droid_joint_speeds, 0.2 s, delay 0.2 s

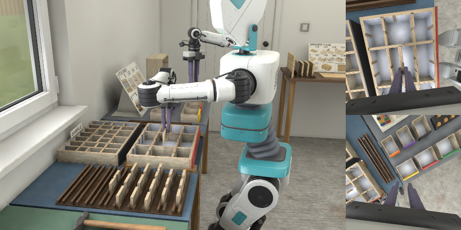R joints 120 72 -101 106 -76 104 62, 400 -379 239, 0 0 -100, -45 -89 0, 30. L joints 85 23 -87 106 -94 92 6, 397 48 96, 0 0 -100, -97 -22 0, 9. Torso joints 331. Base. Camera -151 1438 666, 33 -89 -32, -94 -35 0

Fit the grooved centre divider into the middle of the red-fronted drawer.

[0.00, 0.00, 0.00, 0.00, 0.00, 0.00, 0.00, 0.76, 0.00, -0.01, 0.00, -0.02, 0.01, 0.00, -0.02, 1.00, 0.000, 0.000, 0.000, 0.00]
